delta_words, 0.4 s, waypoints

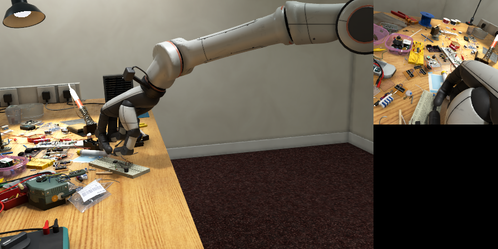R -201 299 932, -21 96 -18, -75 -3 66, 2, tips 25 50 155, 26 82 157, 9 63 92, -14 60 82, -31 59 74. Camera 1064, -1 24 97, 100 5 0

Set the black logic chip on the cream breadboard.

R left 1 down 16 away 1 tipaway 0 close 1t500504498i500497498m500500500r500500500l501500501
